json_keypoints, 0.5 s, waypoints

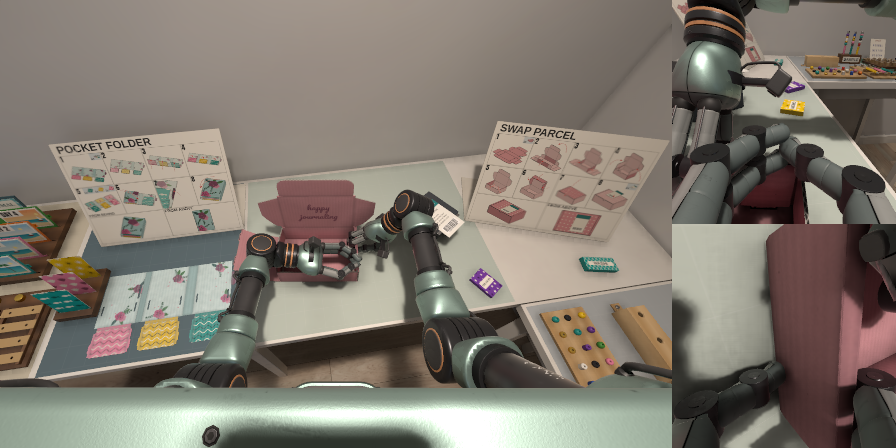R 524 -62 816, 0 51 -86, 0 86 51, 4, tips 0 -7 141, 12 14 145, -12 15 145. L 446 -48 889, 0 -97 -22, -100 0 0, 0, tips 0 5 144, 12 -4 146, -12 -3 146. Base. Head 0 56. Camera 123 -1 1545, 56 0 -83, 0 -100 0
{"right": {"points": [523.5, -122.9, 919.4, 523.6, -71.9, 810.2, 523.7, -51.3, 822.4], "thumb": [0.0, -6.5, 141.2], "index": [11.5, 14.1, 145.5], "middle": [-11.5, 14.8, 144.9]}, "left": {"points": [445.4, 68.8, 915.7, 435.6, -48.2, 888.9, 455.6, -48.1, 888.8], "thumb": [0.0, 5.0, 143.8], "index": [11.5, -3.8, 145.6], "middle": [-11.5, -3.2, 145.7]}, "base": [0.0, 0.0, 0.000], "head": [0.001, 0.979]}

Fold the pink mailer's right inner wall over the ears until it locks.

{"right": {"points": [522.9, -121.6, 909.8, 522.9, -68.4, 801.7, 523.0, -51.3, 812.0], "thumb": [0.0, 8.6, 134.0], "index": [11.5, -8.9, 134.5], "middle": [-11.5, -5.2, 135.9]}, "left": {"points": [445.0, 69.0, 898.6, 435.2, -47.9, 871.6, 455.2, -47.8, 871.5], "thumb": [0.0, 4.2, 144.4], "index": [11.5, -3.9, 146.0], "middle": [-11.5, -2.5, 146.2]}}
